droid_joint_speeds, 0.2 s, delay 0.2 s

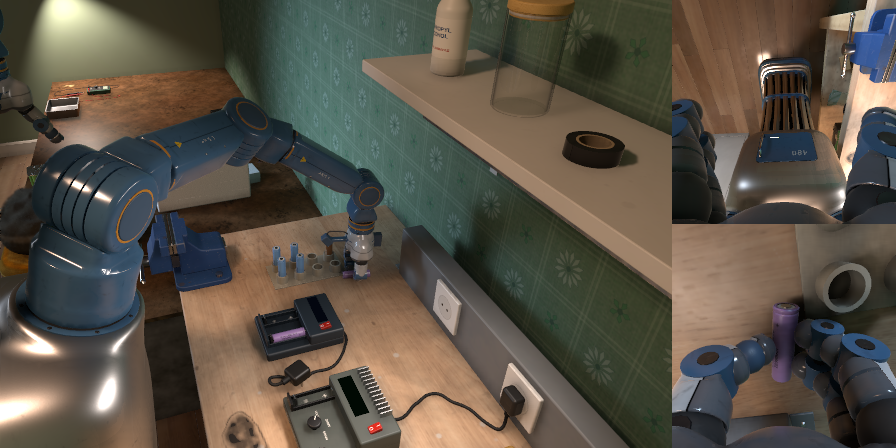R joints 37 80 -67 62 71 57 -82, 283 -655 26, 1 4 -100, 97 -23 0, 12, tips 0 -18 114, 15 16 116, -15 17 116. L joints -33 34 -7 96 -16 60 126, 448 -7 382, 0 0 -100, 0 -100 0, 115, tips 0 72 116, 15 -71 117, -15 -71 117. Torso joints 393. Camera -625 -254 787, 79 -30 -54, -35 -94 1

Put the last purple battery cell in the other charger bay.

[-0.07, -0.12, -0.02, 0.11, -0.06, 0.04, -0.02, 1.00, 0.000, 0.000, 0.000, 0.000, 0.000, 0.000, 0.000, 0.000, 0.000, 0.00, 0.01, 0.00, -0.01, 0.00, 0.00, 0.00, 0.00, 0.000, 0.000, 0.000, 0.000, 0.000, 0.000, 0.000, 0.000, 0.000, 0.000]
